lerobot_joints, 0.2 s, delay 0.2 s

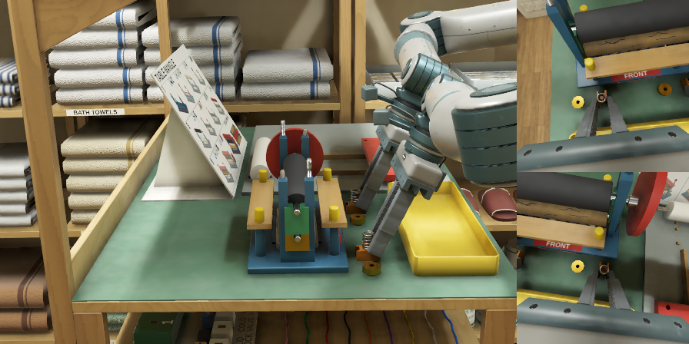R joints 78 35 -94 123 51 -85 87, 586 -114 25, 43 3 -90, 6 -100 0, 22. L joints 81 30 -97 123 52 -89 99, 572 95 26, 42 3 -91, 6 -100 0, 22. Torso joints 652. Base. Camera 639 1187 504, 11 -95 -31, -99 -10 -4
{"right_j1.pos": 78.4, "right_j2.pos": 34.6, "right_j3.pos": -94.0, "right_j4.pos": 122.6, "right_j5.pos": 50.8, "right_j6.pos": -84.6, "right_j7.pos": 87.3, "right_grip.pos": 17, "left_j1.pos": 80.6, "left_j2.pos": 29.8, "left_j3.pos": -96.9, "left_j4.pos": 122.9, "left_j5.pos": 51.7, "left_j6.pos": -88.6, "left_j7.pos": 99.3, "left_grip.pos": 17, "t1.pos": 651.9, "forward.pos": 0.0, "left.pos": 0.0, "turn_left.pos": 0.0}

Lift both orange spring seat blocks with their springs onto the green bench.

{"right_j1.pos": 78.4, "right_j2.pos": 34.6, "right_j3.pos": -94.0, "right_j4.pos": 122.6, "right_j5.pos": 50.7, "right_j6.pos": -84.6, "right_j7.pos": 87.3, "right_grip.pos": 26, "left_j1.pos": 80.6, "left_j2.pos": 29.8, "left_j3.pos": -96.9, "left_j4.pos": 122.9, "left_j5.pos": 51.8, "left_j6.pos": -88.7, "left_j7.pos": 99.3, "left_grip.pos": 26, "t1.pos": 651.9, "forward.pos": 0.0, "left.pos": 0.1, "turn_left.pos": 0.0}
